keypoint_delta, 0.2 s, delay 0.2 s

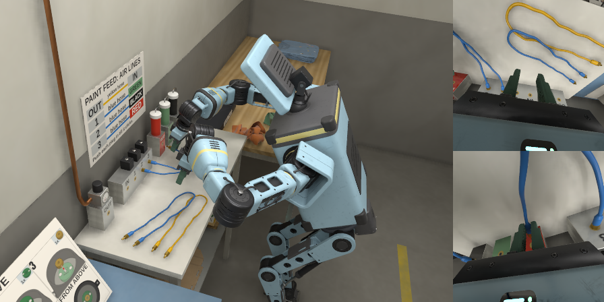R -140 1002 1432, -30 95 11, -42 -3 -91, 12. L -86 928 1143, -30 95 7, -28 -1 -96, 34. Base. Camera 1059, 5 57 82, 100 -8 0

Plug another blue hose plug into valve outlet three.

R501493520487499475503499494 L500500500 B500500500
